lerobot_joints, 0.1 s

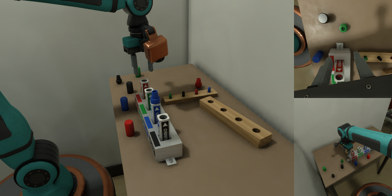R joints 1 -14 119 0 75 87, 499 -7 125, 0 0 -100, 100 4 0, 46. Camera 266 -667 402, 29 82 -49, 92 -38 -9
{"j1.pos": 0.8, "j2.pos": -14.5, "j3.pos": 119.4, "j4.pos": -0.3, "j5.pos": 75.0, "j6.pos": 87.2, "grip.pos": 42}

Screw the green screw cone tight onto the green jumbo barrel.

{"j1.pos": -4.7, "j2.pos": -12.7, "j3.pos": 121.6, "j4.pos": -0.3, "j5.pos": 71.1, "j6.pos": 70.7, "grip.pos": 42}
